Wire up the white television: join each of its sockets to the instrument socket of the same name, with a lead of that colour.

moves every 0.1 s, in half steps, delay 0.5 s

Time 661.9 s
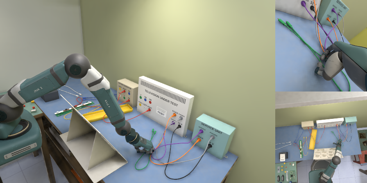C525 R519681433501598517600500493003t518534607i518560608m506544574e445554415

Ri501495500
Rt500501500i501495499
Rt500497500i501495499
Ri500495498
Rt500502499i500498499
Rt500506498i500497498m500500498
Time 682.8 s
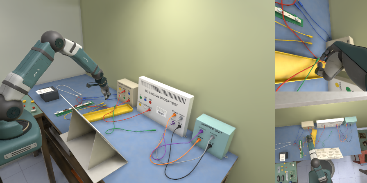C525 R455653530526594480511518598004t517533606i518561608m507543574e406540456

R511500476510532513500
R511500473511532511500
R511500473511532511500
R510502475511532511500
R510502475511532511500
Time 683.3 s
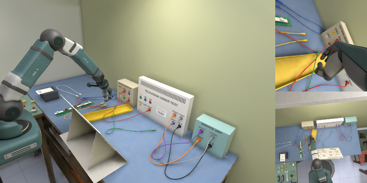C525 R457653524509598484539511592004t517533606i518561608m507543574e407538452

R511500476511532511500
R510500475513532513500
R511500476513532513500
R510500475511532511500
R511500473513532513500
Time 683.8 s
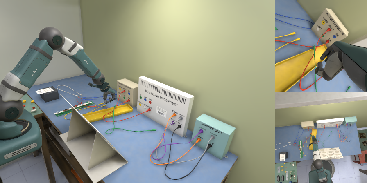C525 R459654518494600495564508577004t517533606i518561608m507543574e408535448

R511500473514532511500
R510502475514532511500
R511504476514532511500
R510510475513532513500
R510522475513530513500
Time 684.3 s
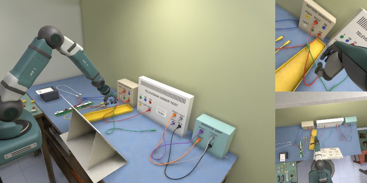C525 R461654512483598510584509554004t517533606i518561608m507543574e409534445

R510546475514530511500
R511564476513530510500
R510568477513526510500
R506556482509520507500
R503530490506510502500
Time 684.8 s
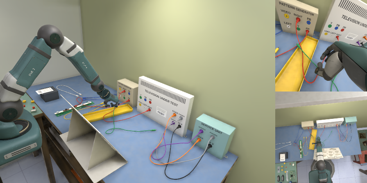C525 R463656506478593529595513528004t517533606i518561608m507543574e411533442

hold
R501500498500500500500
hold
hold
R502506514500500503500
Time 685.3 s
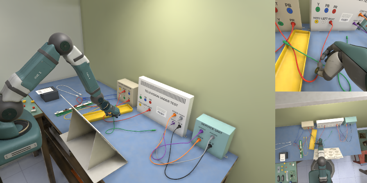C525 R465670502479588542598518509004t517533606i518561608m507543574e419541447

R503512528
R503516535499498504500
R502518532
R503518522500500503500
R502520514
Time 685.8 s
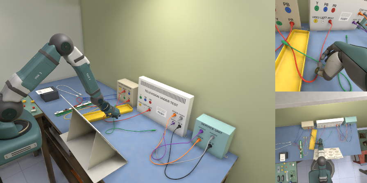C525 R465671503479588542598519509004t517533606i518561608m507543574e419542447

R499518507
R500514503
R500508500500500500500
hold
hold
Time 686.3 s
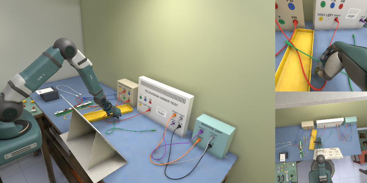C525 R466676510476588542597522510004t517533606i518561608m507543574e421548452

hold
Rt500505500i500496500
hold
Ri500496500
Ri500495500
hold
Rt500501500i501495500
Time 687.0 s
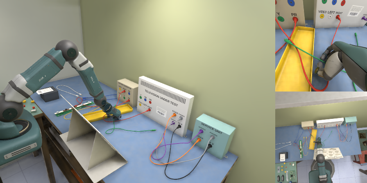C525 R466678510476588542597522510004t517533606i518561608m507543574e422549453

Rt500502500i501495499
Rt500504500i501495499
Ri501495499
Rt500501499i500498499
Rt500504497i500495497m500500499
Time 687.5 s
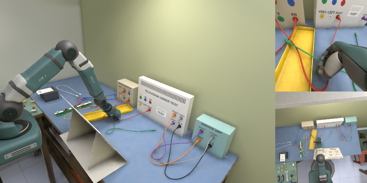C525 R466678510476588542597522510000t517538606i519555608m507543574e422549453

Rt501507496i501493495m500500497
Rt501508496i502493495
Rm500500497
Ri501493496m500500497
Rm500500497
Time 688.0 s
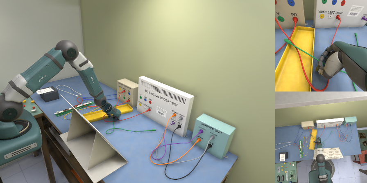C525 R466678510476588542597522510000t518538607i519553609m507543574e422549453

Rm500500497
Rm500500497
Rm500500497
R502492501496500505500m500500497
R502480501489498511500
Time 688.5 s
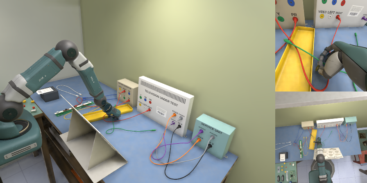C525 R466678510476588542597522510000t518539607i520552608m507543569e422549453

R502466501482498516500m500501498
R502456504480500519500
R505446504481504521500m500501499
R506436502484510520500
R507432501485514522500
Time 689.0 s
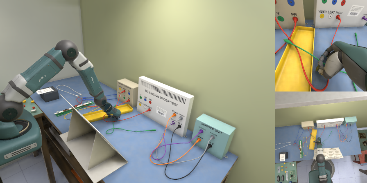C525 R466677510474588540596525509000t518539607i519552608m507543564e421548452

R507430501487514520500
R506434502486514517500
R506440502488514516500
R504458501491510511500
R503482500
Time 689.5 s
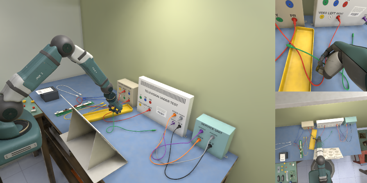C525 R466663510459587527590543499000t518539607i519552608m507545563e418542449

R500496500499500502500
hold
hold
hold
hold
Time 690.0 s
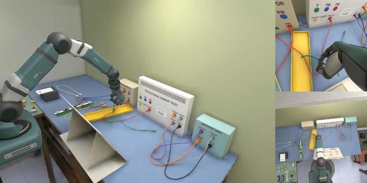C525 R468648510450583524583554485000t518539607i519552608m507545563e416540447

hold
hold
hold
hold
hold
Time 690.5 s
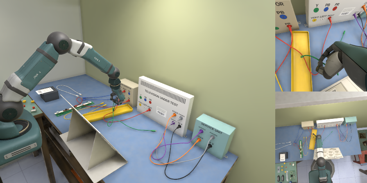C525 R468648510450583524583554484000t518539607i519552608m507545563e416540447

hold
hold
hold
hold
hold
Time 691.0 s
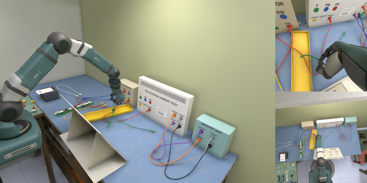C525 R468648510450583524583554485000t518539607i519552608m507545563e416540447

hold
R505480497499504502500
R510462490496510505500
R516460482496518505500
R523468477498524506500
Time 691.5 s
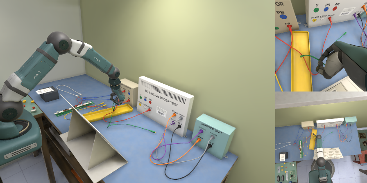C525 R468648510450583524583554485000t518539607i519552608m507545563e416540447

R529482472498528506500
R536492467499532504500
R539498464499536504500
R537500463499536504500
R540500463499536504500
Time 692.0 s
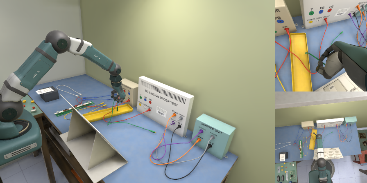C525 R470641508450582527579556476000t518539607i519552608m507545563e416538444

R540500463499536504500
R538502461500534503500
R540502463500534503500
R540504463500536503500
R542506459500536503500
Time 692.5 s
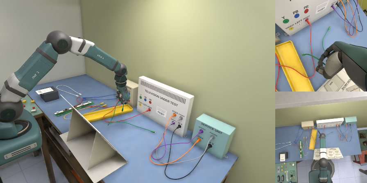C525 R480639499457581541565559452000t518539607i519552608m507545563e420538440

R542506459500536503500
R542506459500534503500
R542508459499534502500
R542508459499536502500
R541506461499536502500
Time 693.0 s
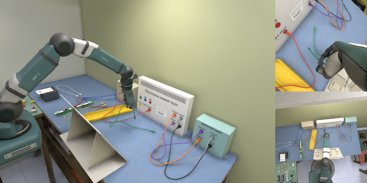C525 R492640489472580553543560433000t518539607i519552608m507545563e425540436

R541506461499534502500
R539506464499530502500
R531506471499524502500
R518502484500514500500
R505500494
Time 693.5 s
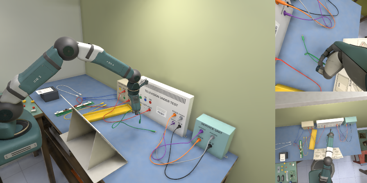C525 R504642478489580559517560422000t518539607i519552608m507545563e431544433

hold
hold
hold
hold
hold
